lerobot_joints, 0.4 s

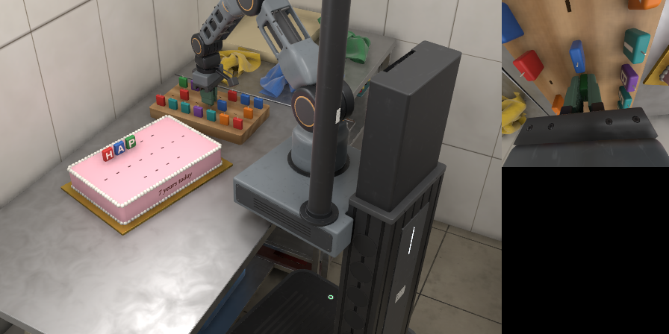R joints 12 44 95 0 41 -24, 543 -103 64, 1 0 -100, -20 98 0, 11. Torso joints 540. Base. Camera -643 1088 1082, 52 -60 -61, -76 -65 0
{"j1.pos": 12.1, "j2.pos": 44.3, "j3.pos": 94.7, "j4.pos": 0.5, "j5.pos": 40.6, "j6.pos": -24.0, "grip.pos": 12, "t1.pos": 539.7, "forward.pos": 0.0, "left.pos": 0.0, "turn_left.pos": 0.0}

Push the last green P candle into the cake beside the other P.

{"j1.pos": 12.0, "j2.pos": 37.0, "j3.pos": 94.8, "j4.pos": 0.4, "j5.pos": 47.8, "j6.pos": -23.6, "grip.pos": 0, "t1.pos": 539.7, "forward.pos": 0.0, "left.pos": 0.0, "turn_left.pos": 0.0}
